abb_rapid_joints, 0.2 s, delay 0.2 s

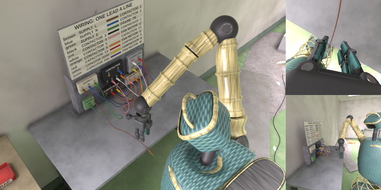R joints 150 18 52 136 -48 -48 60, 428 13 97, 0 0 -100, 36 -93 0, 40. Torso joints 458. Base. Camera -189 483 1193, 55 -42 -72, -61 -79 0
MoveAbsJ [149.6,18.0,51.7,135.8,-48.5,-48.4,60.4], vmax, fine, tool0;
g_MoveTo 39.6;
Set_torso [457.6];
Set_base [0.0,0.0,0.0];

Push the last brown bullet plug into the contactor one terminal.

MoveAbsJ [147.2,15.0,49.8,135.5,-51.5,-44.7,60.2], vmax, fine, tool0;
g_MoveTo 17.6;
